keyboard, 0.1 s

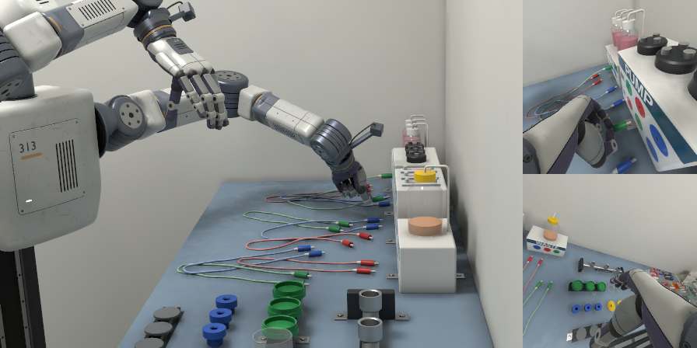R -124 269 1451, 0 100 0, 78 0 -63, 96, tips 15 -12 123, 21 106 124, 4 106 125, -13 107 122, -28 104 102. L 224 584 1942, 40 92 -5, -3 -4 -100, 0, tips 16 -37 107, 19 -52 108, 6 -45 65, -10 -42 58, -21 -41 53. Base. Camera 614, -1 25 97, 100 5 0

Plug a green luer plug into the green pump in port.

-
